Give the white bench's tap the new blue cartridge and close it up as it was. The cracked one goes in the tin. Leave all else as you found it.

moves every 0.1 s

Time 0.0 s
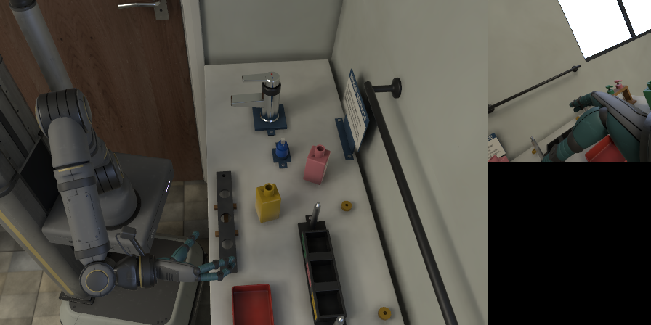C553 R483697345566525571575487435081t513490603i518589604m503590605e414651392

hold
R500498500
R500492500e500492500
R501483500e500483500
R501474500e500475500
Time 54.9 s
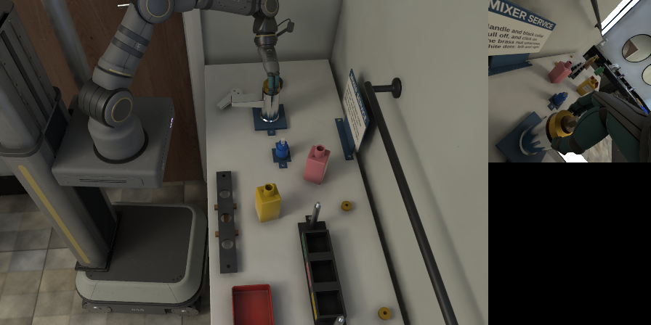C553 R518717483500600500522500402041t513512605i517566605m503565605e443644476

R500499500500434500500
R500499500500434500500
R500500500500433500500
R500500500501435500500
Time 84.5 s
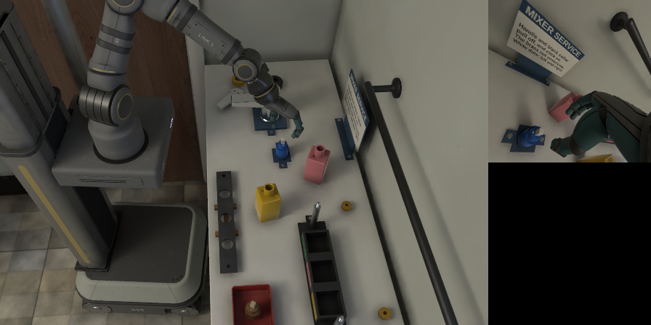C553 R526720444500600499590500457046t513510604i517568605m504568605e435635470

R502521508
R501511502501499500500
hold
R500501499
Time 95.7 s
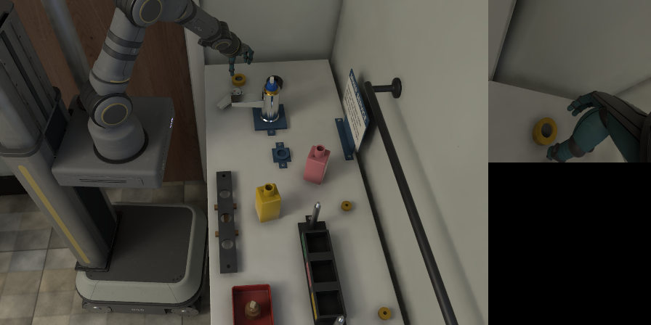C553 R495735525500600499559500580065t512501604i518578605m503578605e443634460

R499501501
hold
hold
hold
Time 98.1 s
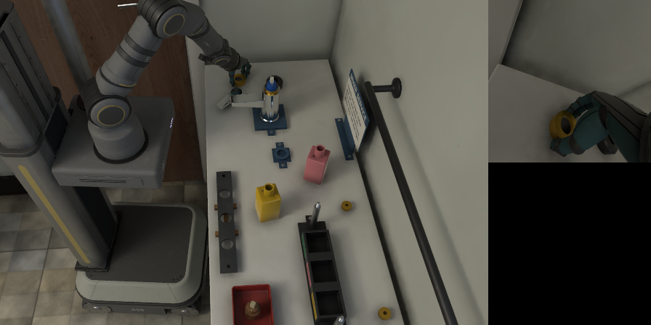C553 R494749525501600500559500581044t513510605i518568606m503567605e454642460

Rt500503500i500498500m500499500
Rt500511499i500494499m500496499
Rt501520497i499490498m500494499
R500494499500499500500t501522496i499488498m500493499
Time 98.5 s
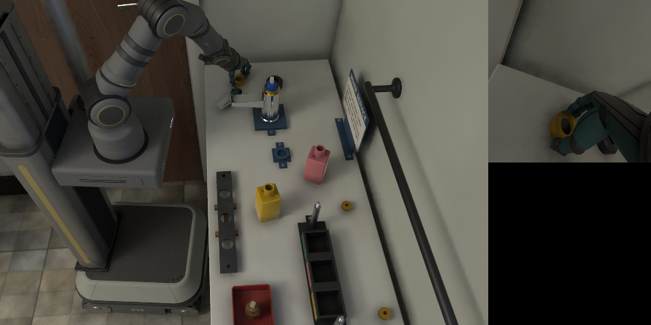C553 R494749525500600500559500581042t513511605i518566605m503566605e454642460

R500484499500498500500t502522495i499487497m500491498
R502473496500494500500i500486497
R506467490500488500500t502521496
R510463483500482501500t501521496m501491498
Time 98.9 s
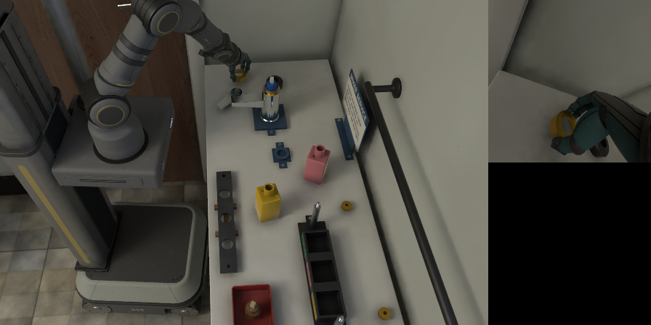C553 R494742525501600500553500585041t513512604i518566605m503565605e451638457

R513462478500478501500e501491464
R514461475500476500500e499493466
R515461474501475500500e499495471
R515462473500474500500e499498475
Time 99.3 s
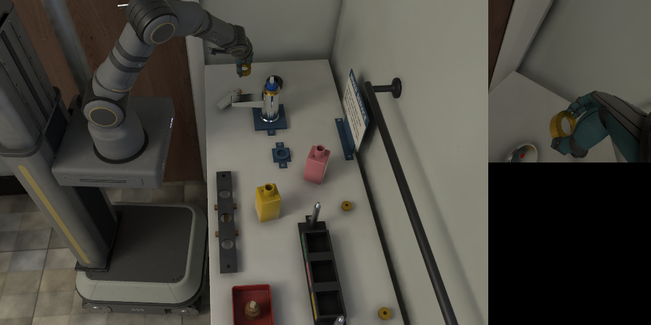C553 R499729517500600500529500596041t513512604i519565605m503565605e451636445

R516463472500474500500e501500480
R516464472500475501500
R516465471500475501500
R517465471500475501500
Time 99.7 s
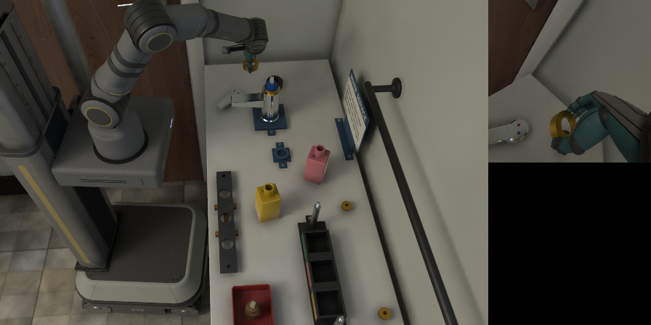C553 R504717508500600500500500600041t513512604i519565605m503565605e451636439

R517466470500475500500
R517467469500475500500
R518469468500475500500
R518470467500475501500
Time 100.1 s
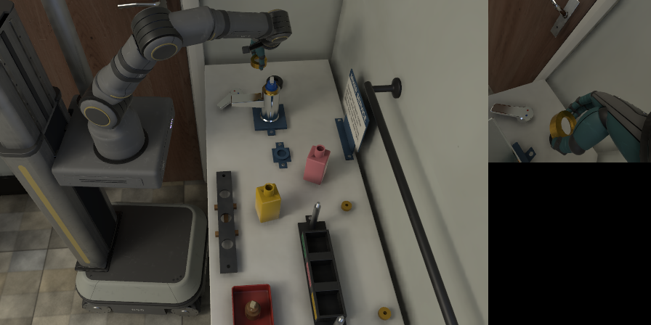C553 R510706498500600500471500596041t513512604i519565605m503565605e455639436

R519472465500475501500
R519480466499476501500
R518491468499478500500
R514504475499482500500
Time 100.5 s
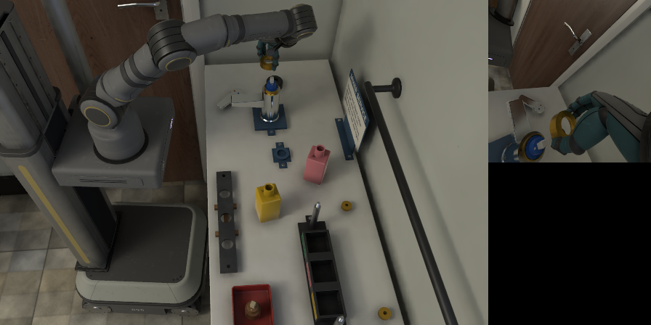C553 R516699487500600500445500584041t513512604i519565605m503565605e462645435

R508515484500486500500
R504517492500491500500
R501512497500495500500
hold
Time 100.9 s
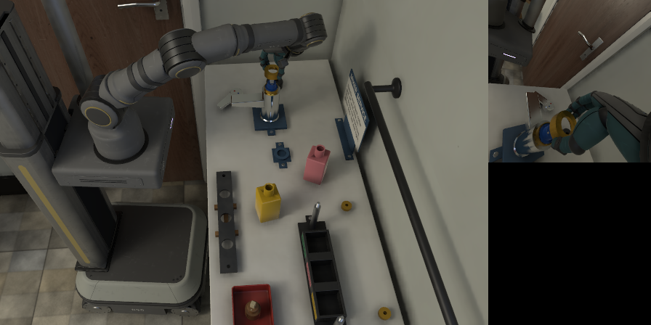C553 R519703483500600500435500576041t513512604i519565605m503565605e466650435

hold
hold
hold
R499507500
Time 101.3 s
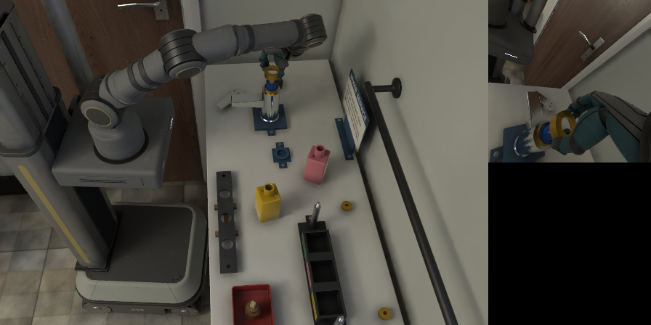C553 R518704483500600500435500576041t513512604i519565605m503565605e466650435

R499516501
R499522500
R499522500
R499519499
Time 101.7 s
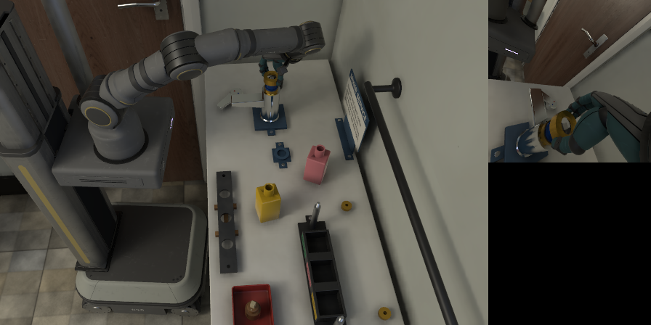C553 R518709483500600500435500576041t513512604i519565605m503565605e467651435

R500516499
R500514499
R500512500500502500500t502522496i498487498
R500508500500512500500
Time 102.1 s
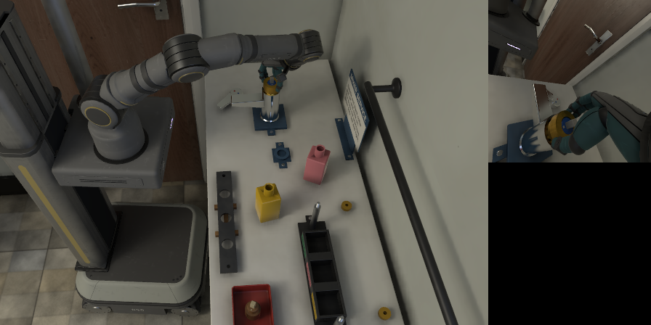C553 R518715483500600500435500576041t513512604i518565605m503565605e468652434

R500504500500524500500
R500501500500540500500
R501501500500553500500
R501500499500561500500
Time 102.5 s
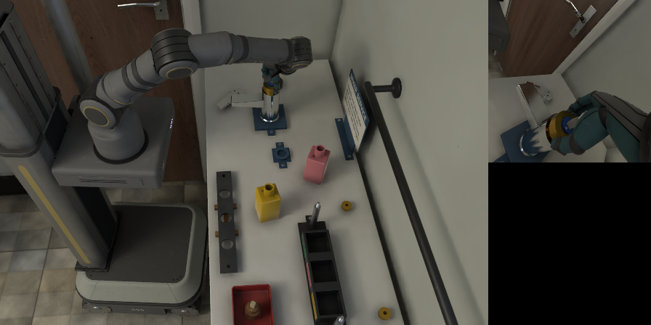C553 R518716484500600500468500595041t513511605i517565605m503565605e461645431

R500500499500565500500
R500501499500566500500
R500501499500565500500
R500501498500560499500
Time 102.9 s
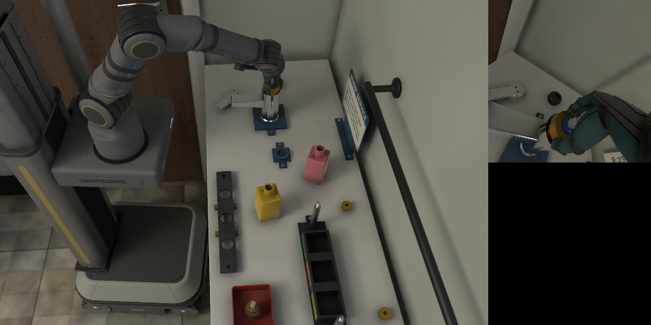C553 R518716484499600500542501591041t512511605i517565605m503565605e446633433

R500501498500556499500
R500501498500550499500
R500500499500545500500
R500500499500540500500
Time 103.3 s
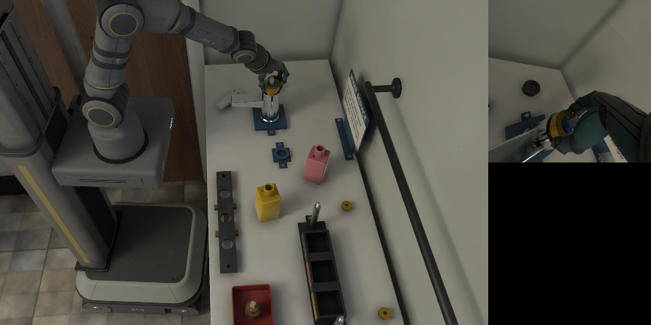C553 R518716483500600500587500550041t513513605i517566605m503566605e436628443

R499500500500538500500
R499500500500540500500
R500500499499543500500
R501500499498547499500
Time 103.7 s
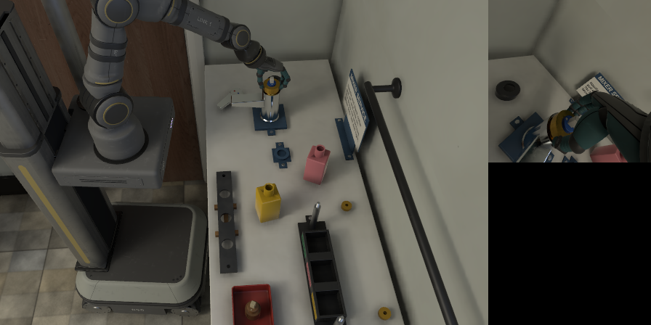C553 R518716484499600502600501506041t513513605i517567605m503567605e432628451

R501500499498553499500
R501500499498559499500
R501499499498563500500
R500499499498565500500
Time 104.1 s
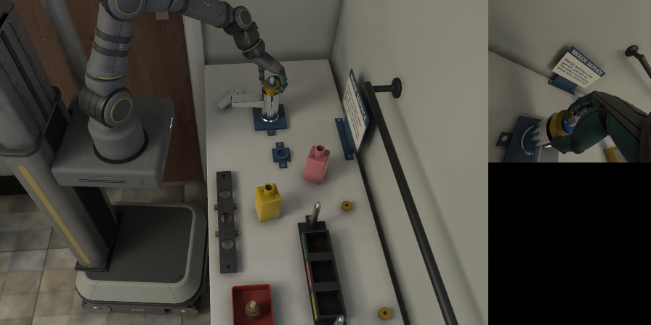C553 R518716483500600502583501444041t514513605i517567605m503566605e434632462

R500499499498565500500
R499500499499565500500
R499500499500565500500
R499499499500565500500t500521496i500486498
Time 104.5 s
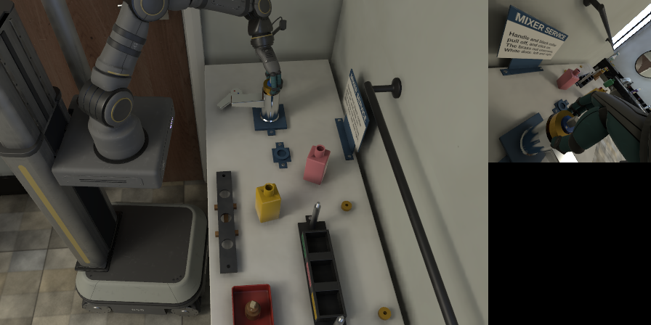C553 R519716483501600500522500402041t514512605i517566605m503565605e444643474

R499499500500565501500
R499499500500562501500
R499499500500554501500
R499499500500542501500
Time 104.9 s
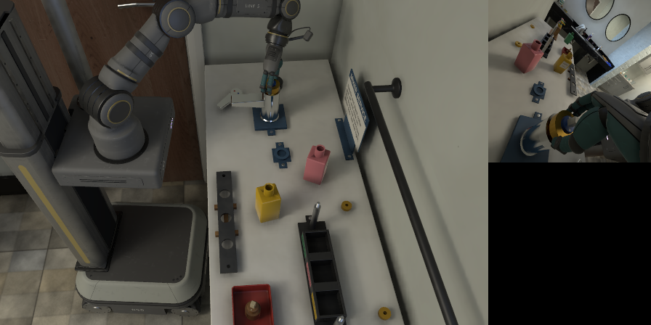C553 R519716483501600500451500413041t513512605i518566605m503566605e458657477

R499499500500526501500
hold
hold
hold
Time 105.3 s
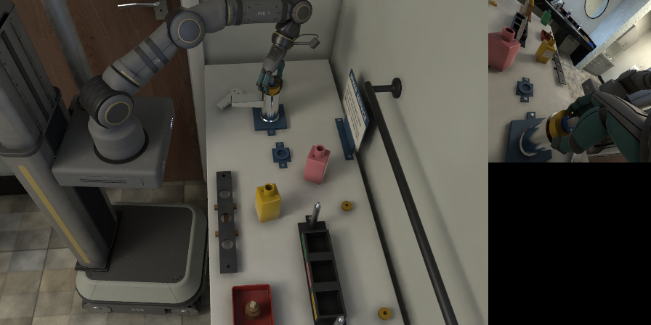C553 R518716483500600499433499426041t513512605i518566606m503565605e462662475

hold
Rt500515497i499490498m500493498
R499499500500496499500t500504500i500497500m500498500
R499499500500490499500t500499500i500501500m500501500
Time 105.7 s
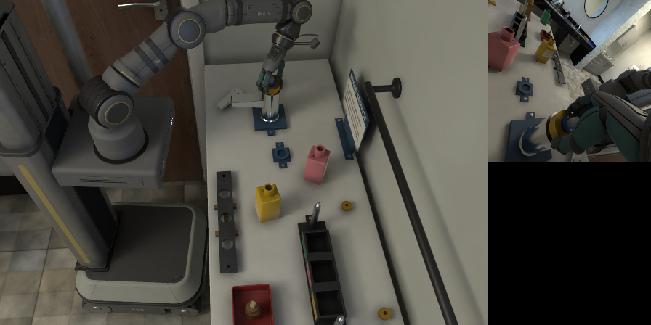C553 R518716483500600499433499426042t513512605i518566605m503566605e462662475

R500499500500482500500t500499500i500501500m500502500
R500500499501466500500t499499500i500502500m500502500
R500500499501450500500t499498500i500502500m500502500
R500499499500439500500t499494500i500506500m500506500
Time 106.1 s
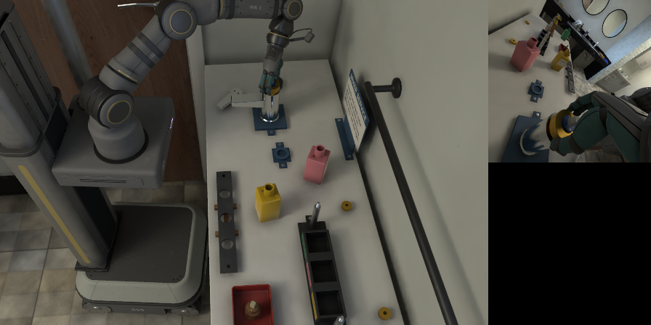C553 R518717484500600500461500408046t513510605i519569606m503568605e456655477

R500498499499434500500i499506500m500507500
R500499499499433500500i499504500m500505500
R500499499500433500500
R499499500500433500500
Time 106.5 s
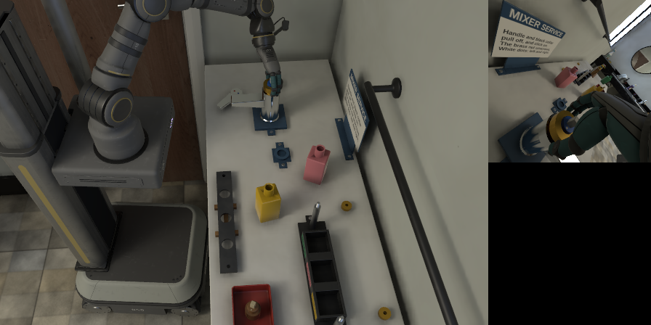C553 R519716483500600500535500406057t513504605i518574606m503574605e442641473

R499499500500433500500
R499500500500433500500
R499500500501434500500
R499500500501440500500
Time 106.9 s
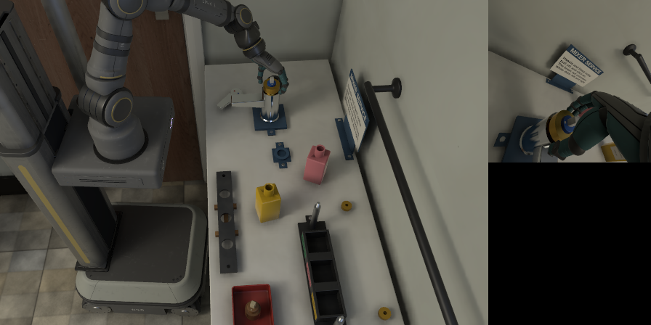C553 R518716483499600500591501458057t513504605i518574606m503574605e433631460

R499500500501446500500
R500499499501451499500
R501499499501456499500
R502498498500460499500
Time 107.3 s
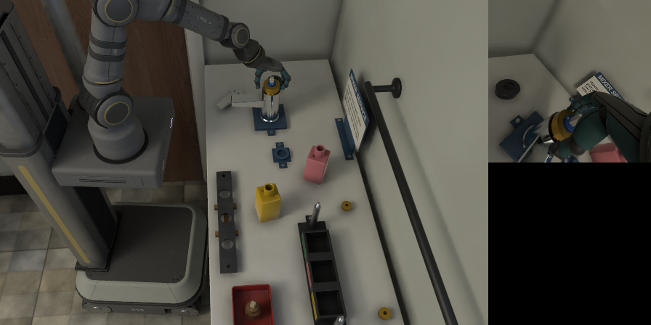C553 R518717484499600500599501517057t513504605i518574606m503574605e432628450

R503498498500462499500
R502499499500460499500
R502499500501456500500
R501498500501452500500
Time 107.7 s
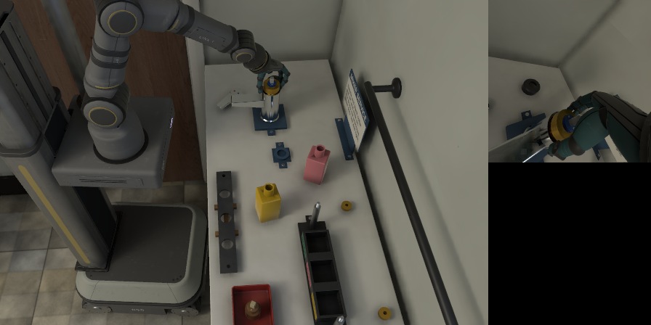C553 R518717483499600499581502558057t513504605i518574606m503574605e437628442

R502497500502446500500
R501498500502440500500
R501499500502435500500
R501499499501433500500
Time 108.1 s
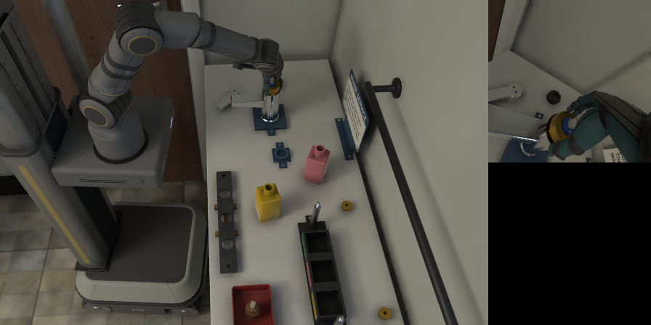C553 R518716484499600499528501596057t513504605i518574606m503574605e449634433

R501500498501433500500
R500500497500434500500
R500501498500434500500
R500501498500434500500
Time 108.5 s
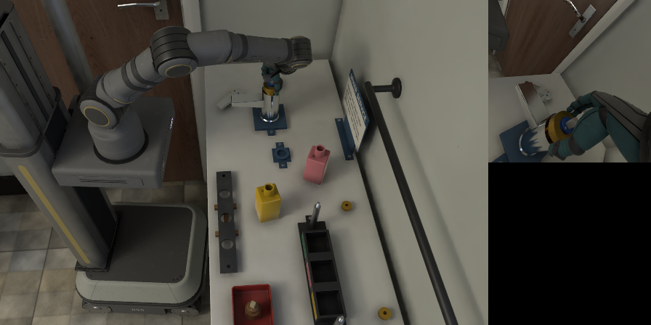C553 R518716484500600500452500588057t513504605i518574606m503574605e464648433

R500501499500434500500
R500500499499435501500
R499500499499443501500
R499499499499453501500
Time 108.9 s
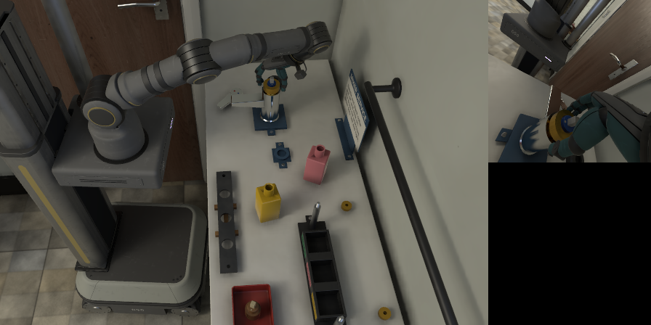C553 R519717483500600500405500532057t513504605i518574606m503574605e474663445

R499499499499469500500
R499499500499483500500
hold
hold
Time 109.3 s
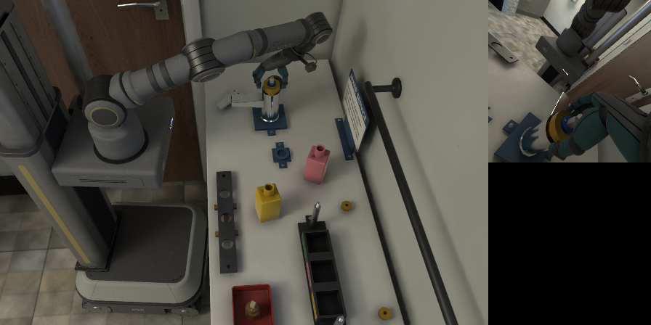C553 R518716483500600500400500505057t513504605i518574606m503574605e475667451

hold
R500499499i500499500m500498500
Rt500503500i500496500m500495500
hold
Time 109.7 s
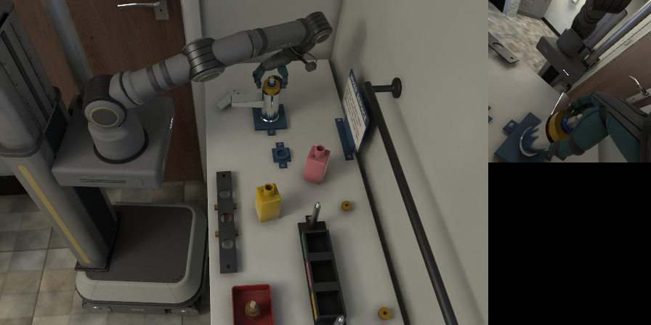C553 R518716483500600499400500505056t513505605i518573606m503572605e475667451

Ri500496500m500495500
Rt500503500i500496500m500495500
Rt500503500i500496500m500495500
Rt500503500i500496500m500495500
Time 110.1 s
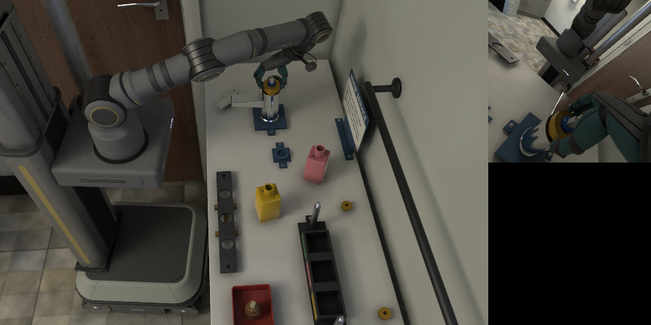C553 R518716483500600499400500505047t513508605i518568606m503567606e475667451

Rt500503500i500495500m500499500
Rt500504500i500499500
Rt500505499i500496499m500497499
Rt501513498i500491498m500494498
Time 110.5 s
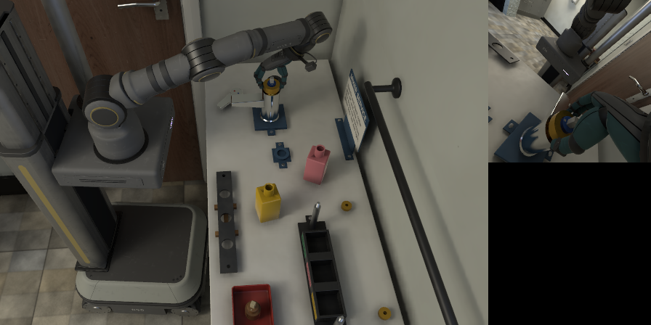C553 R518716483500600499400500505044t513510605i518567606m503566606e475667451

Rt501520497i500486498m500491498
R500499499501501500500t501519497
R500499499501510500500t501521496i499485497m501490498
R500499499500522500500
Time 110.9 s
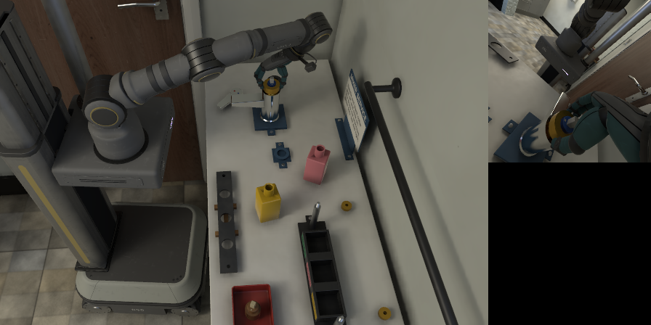C553 R518716483500600500400500507041t513511604i518565605m503565605e475667450

R500499499500539500500
R500499499500553500500t501518497i499488498m500492498
R500499499500562500500t502520497i499487498m500491498
R500499499500566500500t502521496i499486497
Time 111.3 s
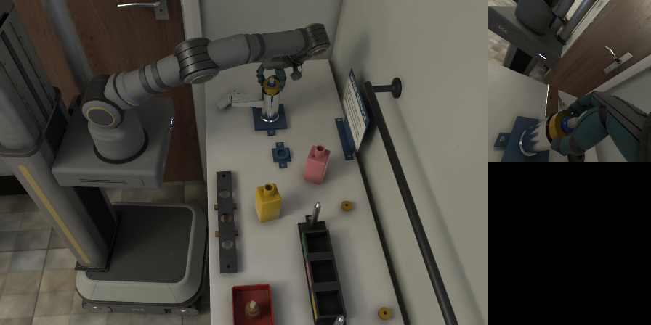C553 R518716484500600499417500556041t512511605i518565605m503564605e472658439

R500499499500567500500e463452471
R500499499501567500500
R500499499501567500500
R500499499501567500500t502519497i499488498m501492498
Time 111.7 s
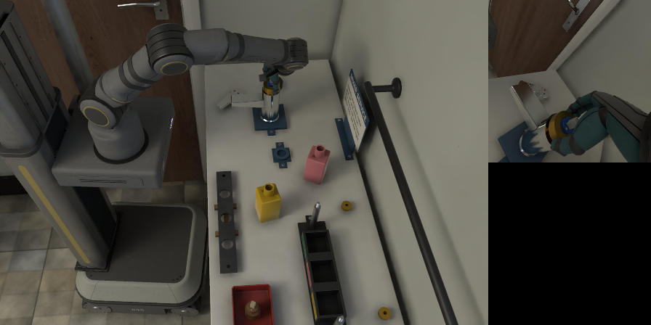C553 R518716484500600500480500598041t512510604i518564605m503564605e459642431

R500499498500566500500t502516498i499490499m501494499
R500500498500566500500t502519497i499489498m500493498
R500500498500563500500t502521497i499487498m500492498
R499500498500560500500t503522496
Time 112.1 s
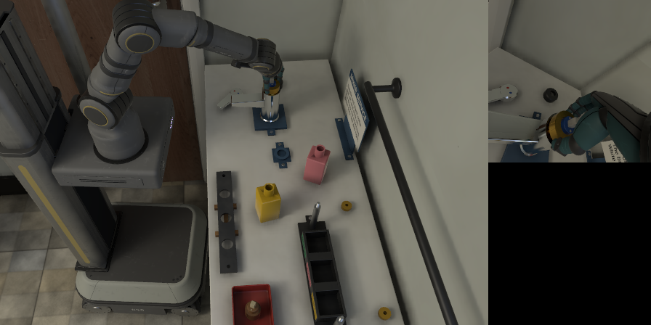C553 R519717484499600500553501585041t512511604i518565605m503564605e444631436

R499500498500553500500t503521496m501491498
R499500499500546499500i500485497
R499500499500540499500
R499500500500538500500
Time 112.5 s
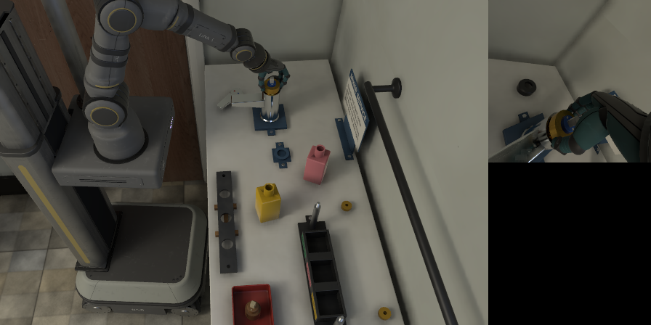C553 R519717483499600500591501542041t513512604i518566606m503565606e435628445

R499500500500539500500
R499500500499541500500
R499499500499544499500
R500499500498550499500
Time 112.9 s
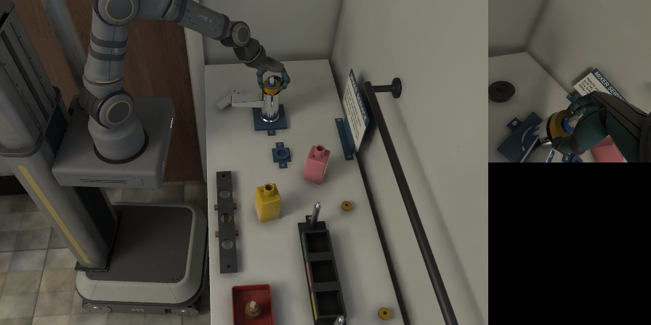C553 R518717483499600502600501503041t512512604i519566606m503566606e432628454

R500499500498557499500
R500499500498563500500
R500499500498566500500
R499499500498566500500
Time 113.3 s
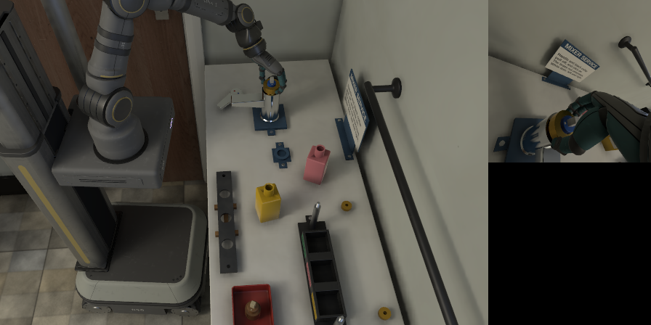C553 R519717483500600501575501434041t513512604i519565605m503565606e435633466

R499499500499566500500
R499499500499566500500
R500500500500566500500
R500500501500566501500
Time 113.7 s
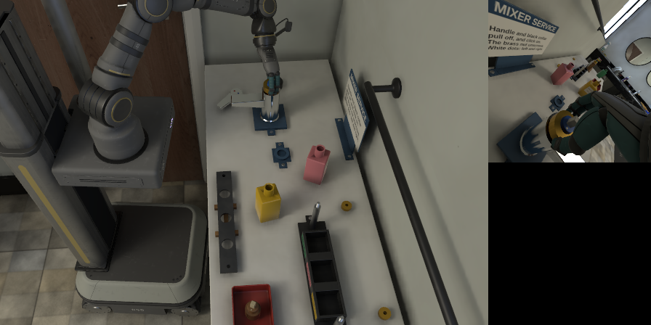C553 R518717483501600500517500401041t513511604i519565605m503565606e446646477

R500500501500564501500
R500500501500556501500
R500499500500546501500t504520496i498485497m500490497
R500499500500530501500
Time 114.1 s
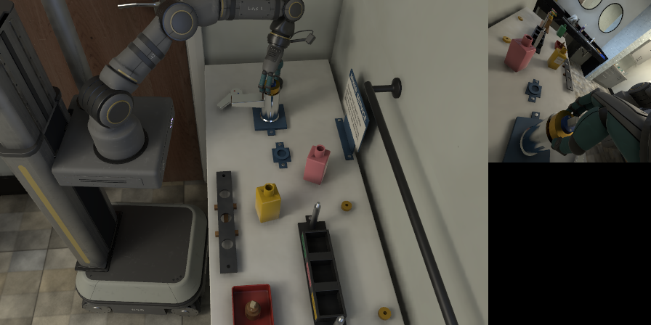C553 R518717483501600500443500418041t513511604i518565605m503565606e459659477

hold
hold
hold
hold
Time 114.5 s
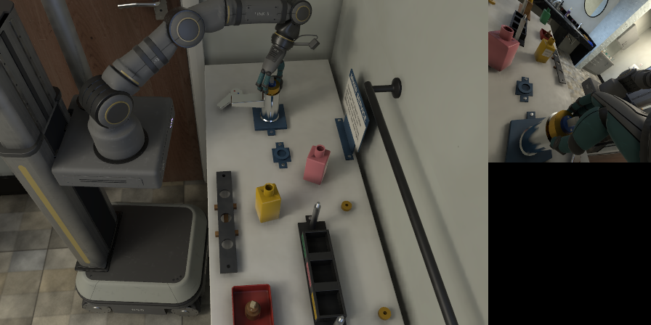C553 R518717483500600500432500427041t515511604i517565605m503564605e462662476

R500499500500498500500t501517497i499488498m501493498
R500499500500496500500t500506500i500495500m500497500
R500499500500490500500t500499500i500501500m500501500
R501499500500482500500t500499500i500501500m500501500
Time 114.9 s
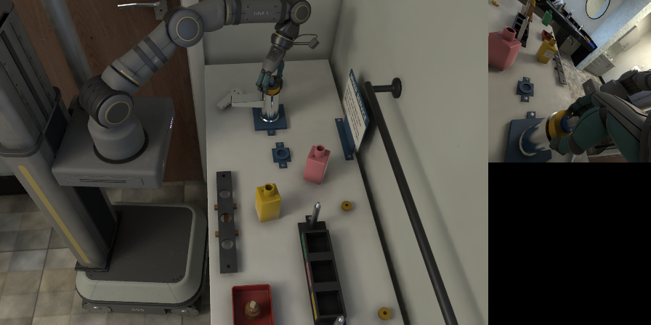C553 R518717483500600500435500424043t515510605i517567606m503565606e461661476

R501500500500466500500t500498500i500501500m500502500
R501499499500450500500t500498500i500501500m500502500
R500499499500439500500t499495500i500504500m500506500
R500499499500434500500t499495500i500507500m501509500
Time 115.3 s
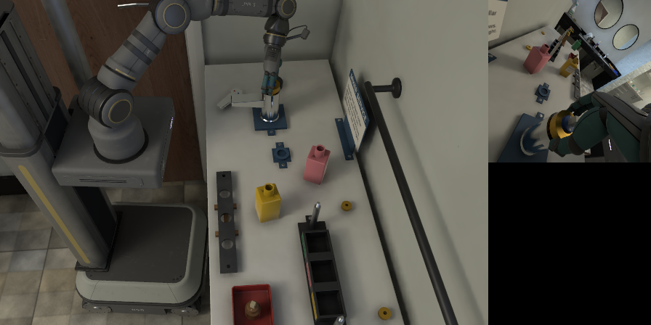C553 R519717483500600500478500403049t515508605i517569606m502569606e452652478

R499499499500433500500t498496500m501507500
R499499499500432500500i500502500m501503500
R499499500500433500500t499500500
R499500500500433500500
